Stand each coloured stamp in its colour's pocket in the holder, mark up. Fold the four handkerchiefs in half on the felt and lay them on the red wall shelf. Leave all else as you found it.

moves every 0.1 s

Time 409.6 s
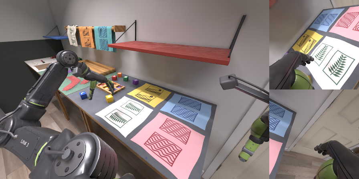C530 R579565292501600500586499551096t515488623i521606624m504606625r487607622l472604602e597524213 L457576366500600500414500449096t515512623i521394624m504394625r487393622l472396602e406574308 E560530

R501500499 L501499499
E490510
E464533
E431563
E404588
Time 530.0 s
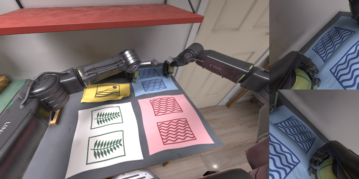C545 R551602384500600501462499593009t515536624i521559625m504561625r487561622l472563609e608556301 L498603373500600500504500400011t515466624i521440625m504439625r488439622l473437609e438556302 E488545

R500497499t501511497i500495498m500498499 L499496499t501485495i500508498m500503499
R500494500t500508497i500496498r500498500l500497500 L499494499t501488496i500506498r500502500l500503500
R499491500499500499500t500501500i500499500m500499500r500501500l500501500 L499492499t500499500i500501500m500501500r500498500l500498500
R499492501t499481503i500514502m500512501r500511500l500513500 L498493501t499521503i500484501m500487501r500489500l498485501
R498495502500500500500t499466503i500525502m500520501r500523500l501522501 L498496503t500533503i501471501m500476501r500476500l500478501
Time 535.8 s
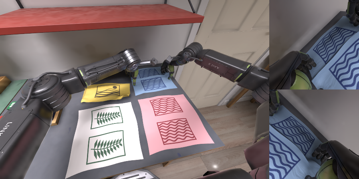C545 R551602386500600501462499593052t515515624i521582625m504583625r487582622l472584609e607557303 L498603374500600500504500400056t515489624i521418625m504417625r487421621l473419609e439556302 E488545

Rt500494500 Lt501486499r500502500l500501500
Rt500495500 Lt501491499i500505500m500504500r500503500l500503500
Lt500497500i500505500m500504500r500505500l500505500
Rt501499501i500499500m500498500r500498500l500499500 Lt500501500r500503500l500503500
Rt501501501m500499500r500495500l500496500 Lt499504501i500502500m500502501r500499500l500498500
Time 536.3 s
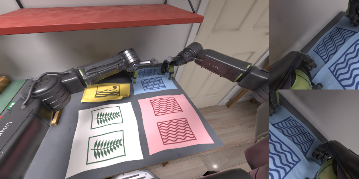C545 R551602386500600501462499593057t515510624i521582625m504582625r487582622l472584609e607557303 L498603375500600500504500400043t516479624i521421626m504420625r487425621l473424609e439556302 E488545

Rt501507500i500497500m500498500r500494500l500494500 Lt499508501i500499500m500499501r500494500l500494500
Rt501511499i500495500m500497500 Lt499509501i500498500m500499500r500493500l500493500
Rt501512499i500495500 Lt499509500i500497500
Ri500496500m500495500r500498500l500498500 Lt500509500i500498500m500499500
Rt500505500r500497500l500497500 Lt500510500
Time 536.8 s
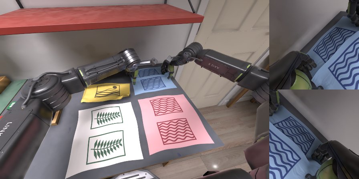C545 R551602386500600501462499593045t515519624i521576625m504583625r487577622l472578609e607557303 L498603375500600500504500400051t515486624i521420625m504419625r487418621l472416609e439556302 E488545

Rt500502500m500494500r500496500l500496500 Lt500508500m500499500
Rt500501500m500495500r500498500l500498500 Lt500504501i499500500m500501501r500501500l500502500
Rt500498500i500502500m500496500r500502500l500502500
Rt500496500i500503500m500498500r500505500l500506500 Lt500497500i500502500r500506500l500506500
Rt500495500i500504500r500506500l501506500 Lt500491499i500504500m500501500
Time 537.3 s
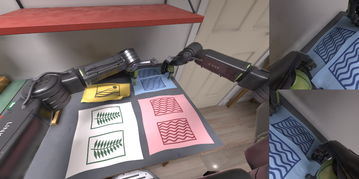C545 R551602386500600501462499593046t515519624i521578625m504582625r487577622l472580610e607557303 L498603375500600500504500400054t515489625i521421625m504419625r487422621l472420610e439556302 E488545

Rt500494500m500498500 L499503498t501485498i500507499m500503499
Rt500494500 Lt501485498i500507499m500504499r500503500l500502500
Rt499495501i500499500m500496500r500499500l500499500 Lm500505500r500503500l500503500
Rm500495500 Lt500497500i500504500m500505500r500504500l500504500
Rt500502500m500499500r500495500l500496500 Lt500501501i500503500
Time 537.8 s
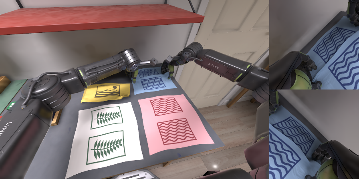C545 R551602386500600501462499593047t515517624i521579625m504580625r487579622l473581609e607557303 L498603375500600500503500400035t516474623i521428625m504421625r487427621l472426609e439556302 E488545

Rt500510499i500495500m500498500l500496500 Lt499505501i500499500m500504500r500499500l500499500
Rt501517497i500491499m500496499r500496500l500496500 Lt499508501i500496500m500503500r500496500l500495500
L500503498t499509501m500502500r500495500
Rt501509498m500494499r500497500l500497500 Lt500509501i500497501
Rt499486502i500503501m500498501r500503500l500503500 Lt500509501
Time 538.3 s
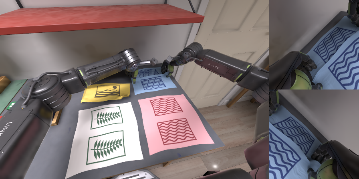C545 R551602386499600501462499593028t516532622i521574625m504576624r487574622l473575609e607557303 L498603375500600500504500400040t515478624i521425625m504422625r487423621l472421610e439556302 E488545

Ri500504501 Lt500510501m500502501
R499499499500500500500i500504501m500501501 L499499499500500500500i500498500
R499499500 Lt500507501m500503501
Rt500495501 Lt500502500m500503500
Lt500498500
Lt500496499i500501500
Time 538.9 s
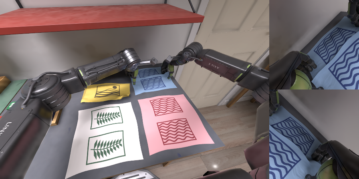C545 R551601386499600501462499593044t515518624i521578626m504576625r487577622l473579610e607556302 L498603375500600500504500400049t515486625i521423625m504423626r487423621l472421610e439556302 E488545

Rt500496500i500499499 Lm500503499r500506500l500505500
Lt500493499i500504500m500504499l500506500
Ri500499500 Lt500494499r500506500
Lt500496500l500503500
Li500502500m500503500r500503500l500503500
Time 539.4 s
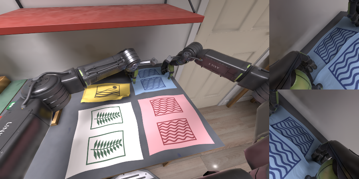C545 R551602386499600501462499593046t515516624i521577626m504577625r487577622l473579610e607556303 L498603375500600500504500400038t515479624i521425625m504426625r487430621l472428610e438556302 E488545

Lt500501501
Rt500499501r500499500 Lm500502500r500502500l500503500
R500500499t500500501 Lm500501500r500500501l501500500
R500501499 Lt500503500i500499500m500497500r500495500l500495500
R499502499t500501500 Lt500505500i500496500m500494500r500491500l500491500
Lt500505500m500494500r500491500l500491500
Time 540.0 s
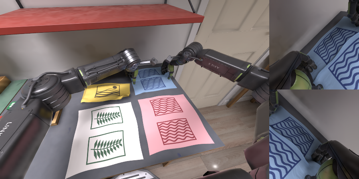C545 R551601386499600501462499593045t515516625i521577626m504577625r487577622l473579610e607557303 L498603375500600500504500400040t515481624i521425625m504426625r487427622l472425610e439556302 E488545

R500503499 Lt500505500i500496500r500494500
Li500497500
Lt500503500
Rt500501499
L500500499
R499502499m500499500 L500501499
Lm500499501
Ri500498500r500499500 L500502499t500499501i501500500m500500501r500501500
R500503499t500504500i500497500r500494500l500494500 Lt500495500i500502500r500506500l500505500
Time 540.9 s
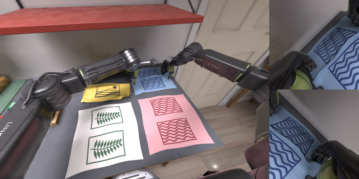C545 R551602386499600501462499593045t515516624i521576626m504577625r487577622l473579610e607557303 L498603375500600500504500400048t515485624i521422625m504423625r487421622l472420610e439556302 E488545

Rt501511499i500494499m500497500 L500503499t501489499i500505500m500502500
Rt501518497i500491498m500496499 Lt501483497i500508499m500504499r500505500l500505500
Ri500492498m500495499r500498500l500497500 Lt501486498r500503500l500503500
Rt501514497i500493499m500493499r500497500l500497500 L499502499t501489498i500506499m500506499r500504500l500504500
Rt499492502i500504501m500501501r500502500l500501500 Lt500498500r500504500l500504500
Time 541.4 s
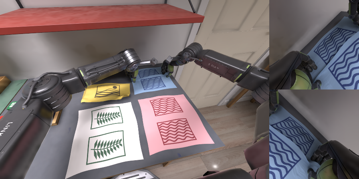C545 R551602386499600502462498593022t516534621i521566624m504575624r487570622l472572610e607557303 L498603375500600501504501400028t516470622i521427625m504426624r487429622l472427610e439556302 E488545

R500502497t499493503i500503502m500500501r500498500l500498500 L500502497t500501501m500504500r500504500l500504500
Rt499490503i500504501r500501500l500501500 Lt499503501i500504500r500503500l500503500
Rt500499501i500500501r500498500l500498500 L500503498m500501501
Rt500505499i500496499m500497500r500498500l500498500 Lt500503501r500502500l500502500
Rt501508498i500494499m500496500 Lt500503501m500501500
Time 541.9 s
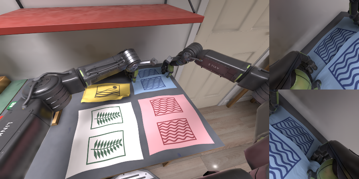C545 R551602386499600502462498593026t515531623i521567625m504576625r487568622l472570610e607557303 L498603375500600501504501400026t516470623i521429625m504430625r487434622l472432610e439556302 E488545

Rt501507499i500495499r500498500l500498500 Lt500504501r500502500l500502500
Rt501507498i500496499m500495499 Lt500502501i500504500m500502500
R500503498t500504499i500497499r500498500l500498500
Rt499492502i500503501m500500501r500499500l500499500 L500503497t500497499i500506499m500503500
R500503498t499497502i500501501m500499501 Lt500491497i500509498m500504499r500501500l500502500
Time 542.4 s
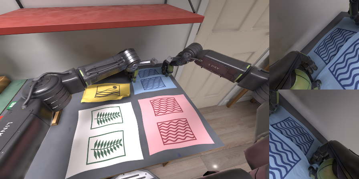C545 R551602386499600502462498593019t516535622i521564624m504575624r487566622l472568610e607557303 L498603375500600501504501400023t516469623i521430625m504432625r488435622l472433610e439556302 E488545

Rt500504499i500498500m500497500 Lt500493498
Rt501510497i500495499m500496500 Lt500497500i500507499m500502500r500501500
Rt501514495i500493498m500494499r500499500l500499500 Lt501495499i500508499m500502500r500501500
Rt501509497 Lm500502500r500502500l501501500
Rt501510496i500494498m500493499l500498500 Lt501491497i499510498m500504499r500502500l501502500
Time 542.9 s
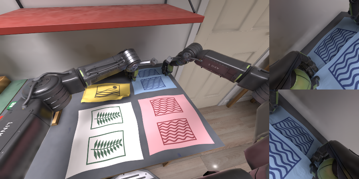C545 R551602386499600502462498593006t516545619i521559623m504574624r487565622l472568610e607557303 L498603375500600501504501400011t516460621i521434625m504436624r488437622l472435610e439556302 E488545

Rm500493499r500499500 Li499510498r500503500l500503500
Rt501512495i499491497m501492499r500498500 Lt500493498i499511497m500504499
R500503497m500493499l501499500 L499503497i500508498r500502500l500502500
Rt502513494i499489497m500494499r500498500l501498500 Lt500493498i500509498m500504500r500502500l500502500
Rt502513494i500488496m500495499r500498500l500497500 Lr500502500
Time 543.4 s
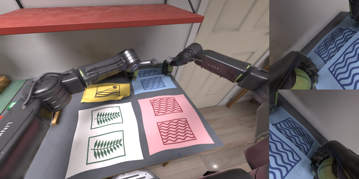C545 R551602386499600502462498593000t516548619i520560624m504565623r487563622l473566610e607557303 L498603375500600501504501400000t517454619i521440624m504441623r488440622l472439610e439557302 E488545

Rt503513494i500487496r500498500 Lt501490496i500512496m501504499r500503500l500502500
Rt503513494i500486496m500497500r500498500l500498500 Lm501504499r500503500l500503500
Rt502514493i499486495r500498500l500498500 Li499512496
Rt502515493i499485495m500497500r500498500 Lr500502500
Rm500496499r500498500l500498500 Lt501487494i499515495m500504499l500501500
Ri499484495 Lt501486493i499516494m500505498l500501500
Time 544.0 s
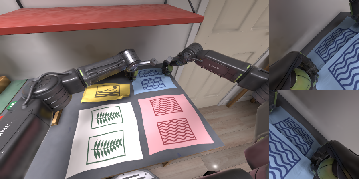C545 R551602386499600502462498593000t516549620i521559625m504563624r487560622l472562610e607557303 L498603375500600501504501400000t517452619i521440625m505444623r488445622l472442610e439557302 E488545

Rt502516491i499484494r500498500l500498500 Lt502485493r500501500l500502500
Rm500496499 Li499517494m500505498r500501500
R500503498i499483494
Lt502485492m500505498r500501500
Rt503517491r500499500 Lt501484492i499518494m500505498r500502500l501501500
Rt503518491m501496498l500499500 L499503498
Rr500499500 Li499518493m500505498
Lt502483491i499519492r500501500l500502500
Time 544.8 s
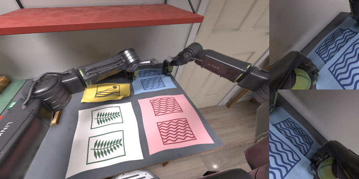C545 R551602386499600502462498593000t516549620i520559625m504562624r488557622l472559610e607557303 L498603375501600501504501400000t517452620i521440626m504446623r488448622l473445610e439556302 E488545

Ri500482493m500495498 Lm501505498r500501500
Lm501505498
Li500519493
Rt502518490r500499500l500499500
hold
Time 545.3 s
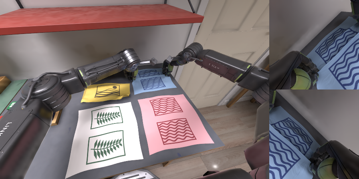C545 R552602386499600502463498593000t517549620i523559625m504561623r488556622l472558610e607557303 L498603375500600501504501400000t518451620i522441626m504448623r488448622l472447610e439556302 E488545

Lt501483491
Lm500504498r500501500
hold
Li497519492
Lt501483492m500503499
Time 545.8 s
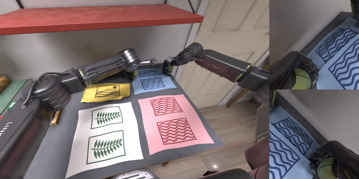C545 R552602386499600502463498593000t517549620i523559625m504560623r488556622l472558610e607557303 L498603375501600501504501400000t517451619i521440626m504449623r488449622l472447610e439556302 E488545

Li498520492
hold
Ll500501500
Lt501483491m501504498r500501500
Lt501483491i499522491
hold
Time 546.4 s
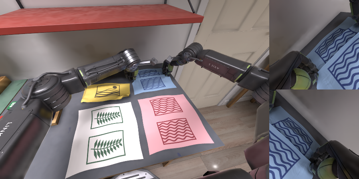C544 R551602386499600502463498593000t517549620i523559625m504560623r488556622l472558610e607557303 L498603375501600501503501400000t518450620i520439627m504450623r488450622l472448610e439556302 E488545

hold
hold
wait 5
R498502498 L497502499
R498500498501500500500 L497501499501499501500
R498497498503500501500 L497497499503500501500
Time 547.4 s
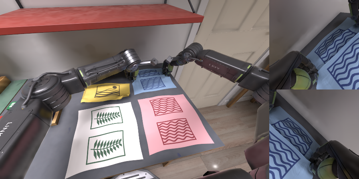C545 R551602386499600503463497593000t517549620i523558625m504561623r488556622l472558610e607557302 L498603375500600502503502400000t518450620i518439626m504450623r488450622l472448610e438556302 E488545

R498492497504499502500 L497492499505500500500
R498488498505499502500 L499488498506500500500
R500486498505500502500 L500487497506500500500
R500486498505500502500 L500487497506500500500
R499487499505500502500 L499487498506500501500
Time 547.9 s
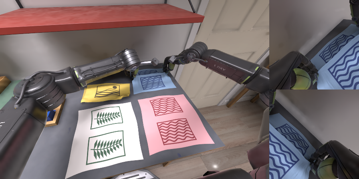C545 R551597386495599511462488592000t517549620i524558625m504561623r488556622l472558610e611556299 L498598374500599512503512401000t518450620i518439626m504450623r488450622l472448610e435555301 E488545

R499488499505500502500 L499488499506500501500
R500489499505500502500 L499489499505500500500
R500492499504500501500 L499492499504500500500
R499495499 L499494499503500500500
R499497499
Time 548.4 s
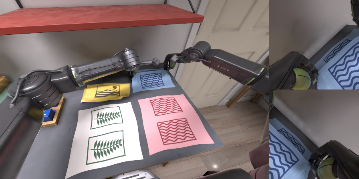C545 R551592386493598518463481591000t517549620i524558625m504561623r488556622l472558610e612556297 L498593375499598520503520402000t518450620i518439626m504450623r488450622l472448610e433553301 E488545

hold
hold
R499496499502500501500 L500496499501500500500
R499493499504500502500 L500493499503500500500
R500488500506501502500 L499488499506500500500
R499484501507500503500 L498485500508500500500e495494499
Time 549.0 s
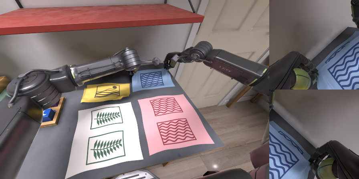C545 R551589386491597523464475590000t517549620i524558625m504561623r488556622l472558610e613556296 L498590375499597525503525403000t518450620i518439626m504450623r488450622l472448610e432552301 E488545

R499481501509500504500 L498482501510500500500e495493499
R499480501510500504500 L499481502510500500500e497492499
R499480501510500504500t502518491 L499481501510500500500
R499479502510500504500 L499480501510500500500
R499479502510501504500 L498479502511500500500
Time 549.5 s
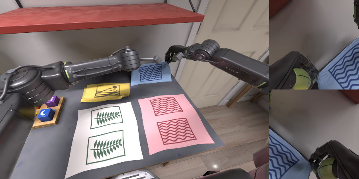C545 R551578388484590540466457584000t516549620i524558625m504561624r488556622l472558610e616556292 L498580377498591542503542410000t518449620i518439626m505450623r488450622l472448610e430548300 E488545

R499481502510500504500t502518490 L498480502511500500500
R499482501509500504500m501495498 L499482502510500500500
R499483501508500504500t503518490 L499484501509500500500
R499486501506500503500 L499488500506500500500
R499491500504500501500 L499492500504500500500
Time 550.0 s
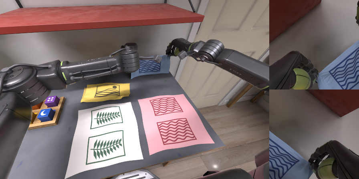C545 R550569390478582553470442576000t516550620i524558625m504561624r488556622l472558610e618556290 L497571379498582557503557418000t518449620i518439626m505450623r488450622l472448610e428547300 E488545

L499495499
R499498499501500500500 L499498499
hold
hold
hold
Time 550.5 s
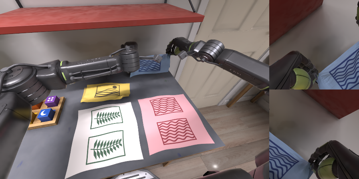C545 R550568390478580555470441575000t516550620i524557625m505561624r488556622l472558610e618556290 L497570380498581559503559419000t518449620i518439626m505450623r488450622l472448610e428547300 E488545

hold
hold
hold
hold
hold
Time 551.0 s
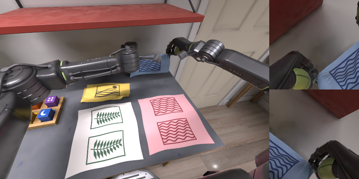C545 R550569390478580555470441575000t516550620i524557625m505561624r488556622l472558610e618556290 L497570380498581558503559419000t518449620i518439626m505450623r488450622l472448610e428547300 E488545

hold
hold
hold
hold
hold
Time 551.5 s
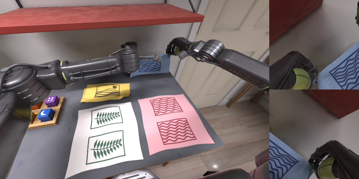C545 R550569390478580555470441575000t516550620i524557625m505561624r488556622l472558610e618556290 L497570380498581558503559419000t518449620i518439626m505450623r488450622l472448610e428547300 E488545

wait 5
R500501498 L499500498
R500503498499500500500 L499503498499500500500
R500506497497500499500 L500507496498500500500
R500509496497500499500 L500509495497500500500e500501500
R500510493497501499500 L501510493497500500500e500502500
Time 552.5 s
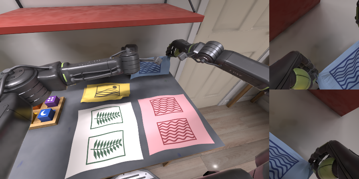C545 R550572389478582552469443577000t516550620i524557625m505561624r488556622l472558610e618556289 L497573378498583556503556417000t518449620i518439626m505450623r488450622l472448610e428548300 E488545

R501510491497501499500 L501509491498500500500e500502500
R501510490497500498500 L501510490497500500500
R501510489497499498500 L501509489497500500500
R501509488497500499500 L501509489497500500500
R501508488497500499500 L501508489496500500500
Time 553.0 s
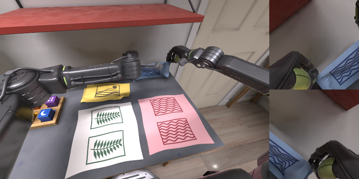C545 R551578384481586548468449580000t516550620i524558625m505561624r488556622l472558610e620557286 L498579373498586552503552414000t518449620i518439626m505450623r488450622l472448610e428550300 E488545

R501508489496500498500 L501508489496500499500
R501508488496500498500 L501508488496500499500
R501507488496500498500 L501509488495500500500
R501507488496500498500 L501508488495500500500
R501508488496500498500 L502508488495500500500
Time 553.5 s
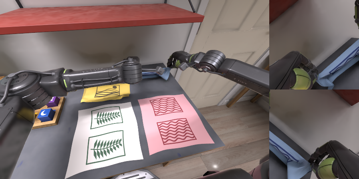C545 R553583378484590541467456583000t516550620i524558625m505561624r488556622l472558610e622557284 L500585367499590544503544410000t518449620i518439626m505450623r488450622l472448610e428552300 E488545

R502509488495500498500 L502508489495500500500
R501508489495500499500 L502508489496500500500
R501508489495500498500 L501509489495500500500e501501501
R501509489495500498500 L501509489495500500500e501499501
R501509489496500498500 L501508489495500500500
